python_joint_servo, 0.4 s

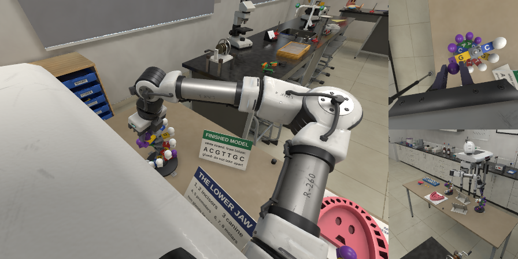R joints -4 108 -83 115 -77 70 21, 414 462 250, -7 33 -94, 99 17 -2, 28. Torso joints 684. Base. Head 44 43. Camera 230 57 661, 53 51 -68, 69 -72 0
arm.servo_j([-0.070, 1.884, -1.455, 2.000, -1.342, 1.215, 0.370])
arm.gripper.move(0.028)
torso.move(0.684)
base.move(0.000, 0.000, 0.000)
head.move(0.765, 0.750)

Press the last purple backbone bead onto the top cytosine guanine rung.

arm.servo_j([-0.113, 1.865, -1.507, 1.988, -1.389, 1.183, 0.394])
arm.gripper.move(0.018)
